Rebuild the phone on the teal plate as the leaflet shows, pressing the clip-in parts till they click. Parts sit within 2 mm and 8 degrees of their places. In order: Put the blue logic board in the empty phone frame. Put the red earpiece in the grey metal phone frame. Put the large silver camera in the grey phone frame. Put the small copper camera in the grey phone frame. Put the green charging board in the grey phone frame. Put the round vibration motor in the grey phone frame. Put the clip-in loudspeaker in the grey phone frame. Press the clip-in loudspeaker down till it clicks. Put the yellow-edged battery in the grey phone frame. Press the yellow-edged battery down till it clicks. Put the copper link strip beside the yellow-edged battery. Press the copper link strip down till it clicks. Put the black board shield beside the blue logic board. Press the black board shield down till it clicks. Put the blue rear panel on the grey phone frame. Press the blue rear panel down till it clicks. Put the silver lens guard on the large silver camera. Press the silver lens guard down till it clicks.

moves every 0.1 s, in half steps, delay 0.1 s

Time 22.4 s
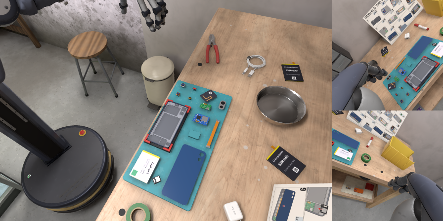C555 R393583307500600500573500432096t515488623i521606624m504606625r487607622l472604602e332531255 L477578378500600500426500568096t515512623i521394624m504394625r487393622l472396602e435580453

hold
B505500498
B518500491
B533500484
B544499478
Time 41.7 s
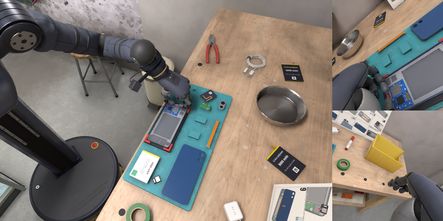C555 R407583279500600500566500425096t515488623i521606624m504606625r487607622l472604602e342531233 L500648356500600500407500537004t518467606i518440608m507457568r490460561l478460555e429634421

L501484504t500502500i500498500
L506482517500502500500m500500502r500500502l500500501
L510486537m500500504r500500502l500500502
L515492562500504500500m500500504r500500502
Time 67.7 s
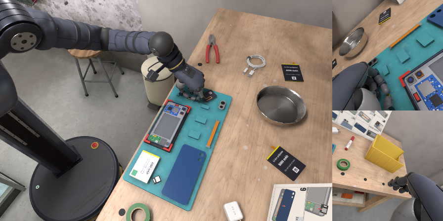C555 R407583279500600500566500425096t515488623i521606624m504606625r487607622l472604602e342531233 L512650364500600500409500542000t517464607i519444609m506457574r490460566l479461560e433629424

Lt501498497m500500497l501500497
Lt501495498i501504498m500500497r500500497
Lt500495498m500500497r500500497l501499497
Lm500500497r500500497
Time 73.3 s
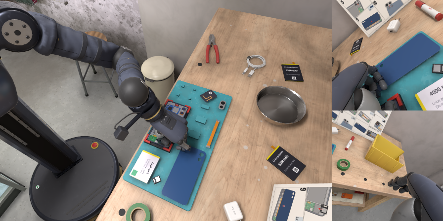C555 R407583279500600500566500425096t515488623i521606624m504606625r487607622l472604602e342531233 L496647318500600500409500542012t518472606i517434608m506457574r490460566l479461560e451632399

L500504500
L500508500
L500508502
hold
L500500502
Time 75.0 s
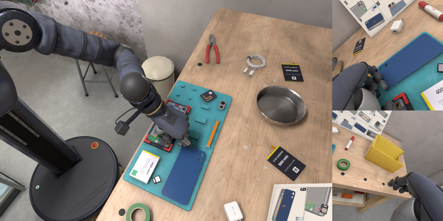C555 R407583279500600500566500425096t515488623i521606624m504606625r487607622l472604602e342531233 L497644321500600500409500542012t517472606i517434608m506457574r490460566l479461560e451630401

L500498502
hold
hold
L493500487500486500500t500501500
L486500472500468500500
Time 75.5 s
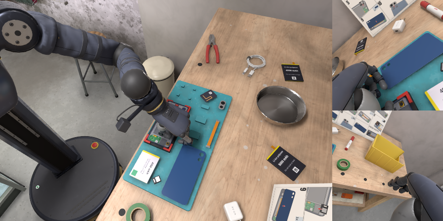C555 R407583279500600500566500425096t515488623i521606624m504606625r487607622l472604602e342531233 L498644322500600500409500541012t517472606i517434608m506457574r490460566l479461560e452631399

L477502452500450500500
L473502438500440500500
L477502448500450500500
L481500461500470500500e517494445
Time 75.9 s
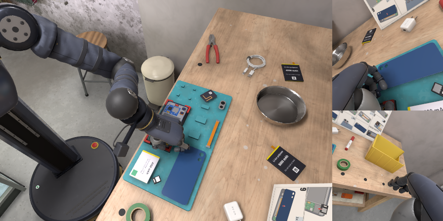C555 R407583279500600500566500425096t515488623i521606624m504606625r487607622l472604602e342531233 L493644311500600499400500504013t517473606i517434608m506457574r490460566l479461560e452637379

L485502470500478500500e548454484
L487500470500480500500e578412500
L488504474500478500500e582390501
L490506480500476502500e563402489
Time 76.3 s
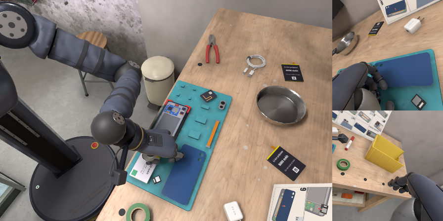C555 R407583279500600500566500425096t515488623i521606624m504606625r487607622l472604602e342531233 L490645304501600500401501486013t517473606i517434608m506457574r490460566l479461560e467620376

L487504478500472502500e551406471
L485500477500466502500e543406454
L489500476498460502500e533410444
L488500474498460502500e520424441
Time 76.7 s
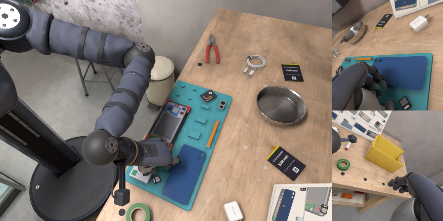C555 R407583279500600500566500425096t515488623i521606624m504606625r487607622l472604602e342531233 L487645299501600500407501463013t517473606i517434608m506457574r490460566l479461560e476600367

L489498478500464500500e511440445
L490498482500470500500e505456454
L496500491500482502500e500480473
hold
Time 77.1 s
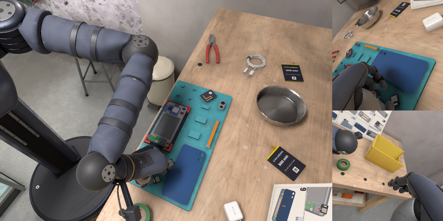C555 R407583279500600500566500425096t515488623i521606624m504606625r487607622l472604602e342531234 L485645294501600500419500441013t517473606i517434608m506457574r490460566l479461560e477591357

L500500500500500500500
hold
L498502498
L500514498e499496496
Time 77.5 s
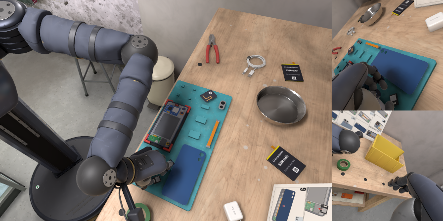C555 R407583279500600500566500425096t515488623i521606624m504606625r487607622l472604602e342531233 L485645294500600500420500440013t517473606i517434608m506457574r490460566l479461560e477591357

L502524498e501488494
L502524500500498500500e501490494
L500518500e501492494
L500512500e501490496
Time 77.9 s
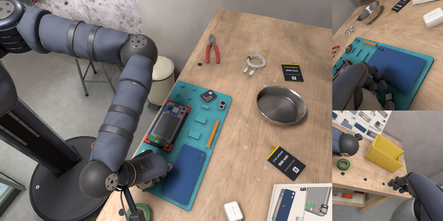C555 R407583279500600500566500425096t515488623i521606624m504606625r487607622l472604602e342531233 L485650294500600500420500440013t517473606i517434608m506457574r490460566l479461560e477589356

L500508500e500496498
Le500498498
hold
hold
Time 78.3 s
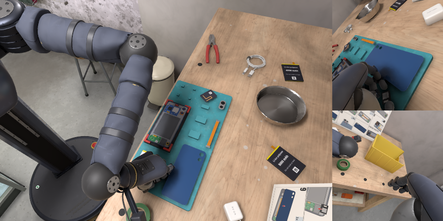C555 R407583279500600500566500425096t515488623i521606624m504606625r487607622l472604602e342531233 L485652294500600500420500439013t517473606i517434608m506457574r490460566l479461560e477588355

Lt501495500i501505500
hold
Li500505500
Lt500501500i500501499
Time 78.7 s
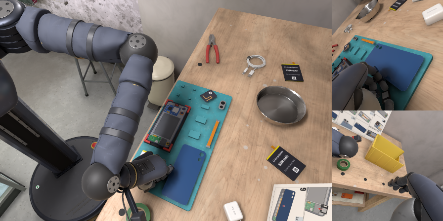C555 R407583279500600500566500425096t515488623i521606624m504606625r487607622l472604602e342531233 L485651294500600500420500439009t518470607i518436609m506457574r490460566l479461560e477588355

Lt500499499i501504498m500500499r500500498l500500499
Lt500498498i501504497m500500497r500500497l500500497
Lt500496498i501505498
Lm500500497r500500497l501500497
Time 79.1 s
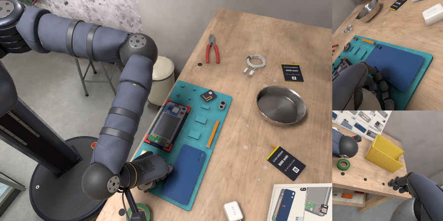C555 R407583279500600500566500425096t515488623i521606624m504606625r487607622l472604602e342531233 L485652294500600500420500439008t518470606i518437608m506457571r490460563l479461557e477588355

Lm500500497r500500497
Lm500500497l500500498
Lm500500497r499500497l500500498
hold
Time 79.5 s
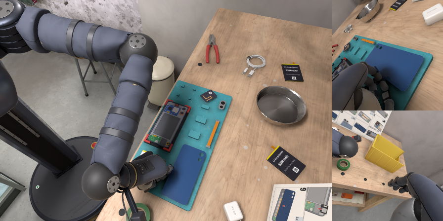C555 R407583279500600500566500425096t515488623i521606624m504606625r487607622l472604602e342531233 L485652294500600500420500439008t518470606i518437608m506457568r490460560l479461555e477588355

L500496500t499497499m500500497r500499498l500499498
L500492500e502486498
L500490500e502480498
L500488500500502500500m500499499r499499499l500499499e502482502
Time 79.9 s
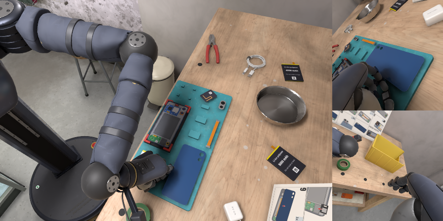C555 R407583279500600500566500425096t515488623i521606624m504606625r487607622l472604602e342531233 L485650294500600500420500439008t518470607i518437608m506457565r490459558l479460553e477586355

L498486500500514500500e504482509
L499482504500532500500e507478525
L502482510500552500500
L502486518500568500500
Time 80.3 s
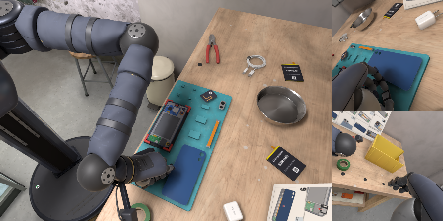C555 R407583279500600500566500425096t515488623i521606624m504606625r487607622l472604602e341532234 L485647294500600500408500460009t518470607i518437608m506456564r490458558l478459552e479582361

L502488528500574500500
L504492536500574500500
L504494538500574500500
L502498540500574500500
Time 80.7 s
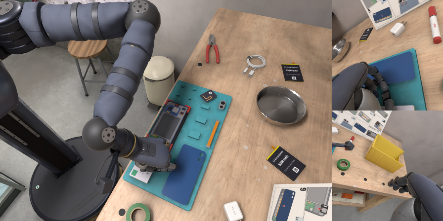C555 R407583279500600500566500425096t515488623i521606624m504606625r487607622l472604602e341532234 L486645302500600500401500516009t518470607i518437608m506456564r490458558l478459552e479579383

L503500542498574500500
L505500544498574500500
L505500544500574502500
L504500540500574502500
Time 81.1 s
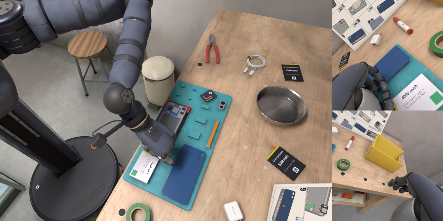C555 R407583279500600500566500425096t515488623i521606624m504606625r487607622l472604602e341532234 L487645311500600501425500567009t518470607i518437608m506456564r490458558l478459552e472578406

L504502536498570500500
L505502532498566500500
L505500525500562502500
L504500520500562500500
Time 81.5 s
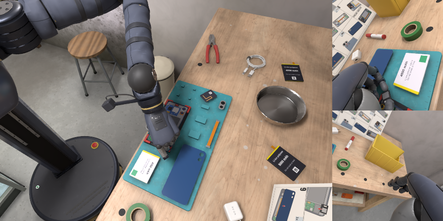C555 R407583279500600500566500425096t515488623i521606624m504606625r487607622l472604602e341532234 L487645318500600500468500595009t518470607i518437608m506456564r490458558l478459552e465578417

L504502518500564500500
L503502514500564500500e507494492
L501500512500562500500e515494483
L500504510500552500500e512496481
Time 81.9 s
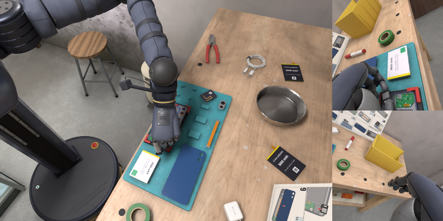C555 R407583279500600500566500425096t515488623i521606624m504606625r487607622l472604602e342531233 L488645321500600500515500599009t518470607i518437608m506456564r490458558l478459552e466577416

L499506506498538500500
L498506502500520500500
L500506502
L500504500
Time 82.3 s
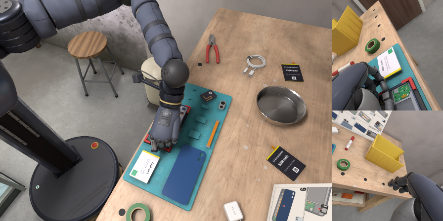C555 R407583279500600500566500425096t515488623i521606624m504606625r487607622l472604602e342531233 L488647322500600500532500595009t518470607i518437608m506456564r490458558l478459552e468577414

hold
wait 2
L500504500500498500500
L500506502i500504499
Lt500499500i500501500
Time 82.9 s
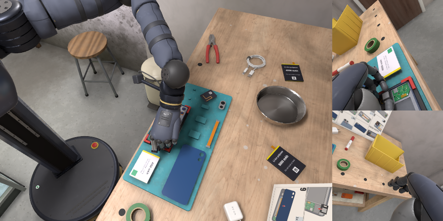C555 R407583279500600500566500425096t515488623i521606624m504606625r487607622l472604602e342531233 L488648322500600500531500595009t518470607i518437608m506456564r490458558l478459552e468578414

Lt500501500i500499500
Lt500502500i500498500
hold
Lt500501500
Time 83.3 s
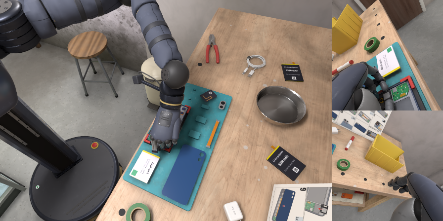C555 R407583279500600500566500425096t515488623i521606624m504606625r487607622l472604602e342531233 L488648322500600500531500595010t518471607i518436608m506456564r490458558l478459552e468578414

hold
Li500499500
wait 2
L500496498
L502494500
L508494509m500501503r500500502l500501502
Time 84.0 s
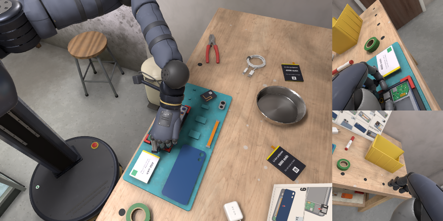C555 R407583279500600500566500425096t515488623i521606624m504606625r487607622l472604602e342531233 L488647322500600500531500595011t518472607i518435608m506456564r490458558l478459552e468577414

L514496517m500500506r500501504l500501504
L514500517m500501507
L511504514t500499500m500500506l500500503
L508508507m500500504r500500502
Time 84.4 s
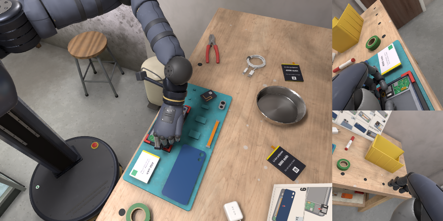C555 R407583279500600500566500425096t515488623i521606624m504606625r487607622l472604602e342531233 L491647326500600500531500595011t518472607i518435608m506457571r490459561l478460556e467577415

L502512502l501500502
L500514500r500500502
L498518502r500500502
L498522502r500500502l500501501
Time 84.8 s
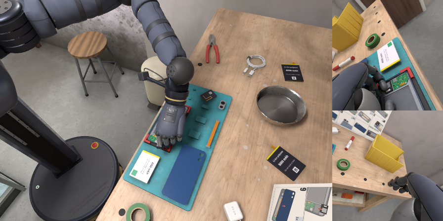C555 R407583279500600500566500425096t515488623i521606624m504606625r487607622l472604602e342531233 L492648326501600499531501595010t518471607i518436606m506457574r490459564l478460558e467578415

L501524504i499498503
Lr500500501
Ll501500501
L501520506i499496505
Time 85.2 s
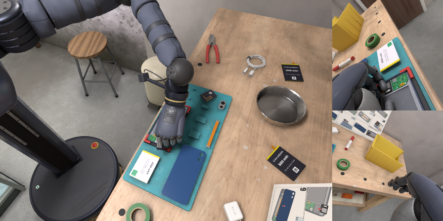C555 R407583279500600500566500425096t515488623i521606624m504606625r487607622l472604602e342531233 L491649325500600498531502595009t518471607i518437605m506457574r490459565l479461559e467578414

Li498496506
Li498495507
L501508506
L501496506i498494507
L500488502i498494505
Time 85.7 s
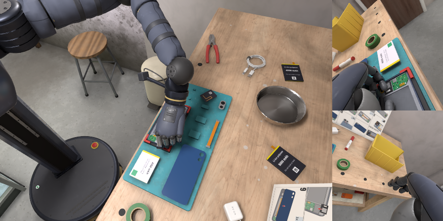C555 R407583279500600500566500425096t515488623i521606624m504606625r487607622l472604602e342531233 L491648326500600499531501595010t518471607i517435609m506457574r490459566l479461560e467578415

L500482500
L500474500i500498500
L498468500i501503497
L498472500i501504496
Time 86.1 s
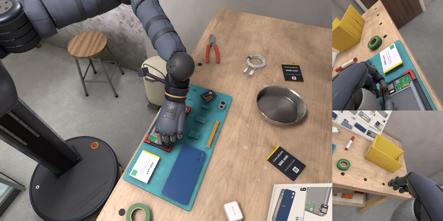C555 R407583279500600500566500425096t515488623i521606624m504606625r487607622l472604602e342531233 L491643326500600500531500595012t518471607i517432611m506456574r490459566l479461560e466577416

L500480500m500500501
hold
Lr500500501
hold
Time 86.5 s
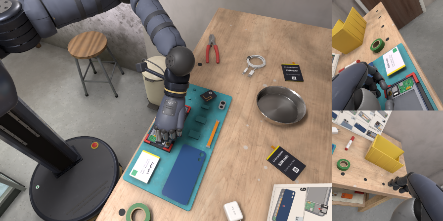C555 R407583279500600500566500425096t515488623i521606624m504606625r487607622l472604602e342531233 L491640326500600500531500595010t518471607i517434608m506457574r490459566l479461560e466577417

hold
Lt500501501i500499502
Lt500507508i499491510m499499511
Lt501520517i501477517m498487534
Lt500533516i504467514m499458547
L500498500t499530508i504473505m501446537
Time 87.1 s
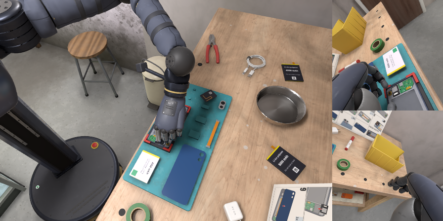C555 R407583279500600500566500425096t515488623i521606624m504606625r487607622l472604602e342531233 L492640326500600500531500595035t518484620i517417623m505452599r490459566l479461560e466577417

Lt497521500i506488500m502452516
Lt497510498i504495499m501473502
hold
hold
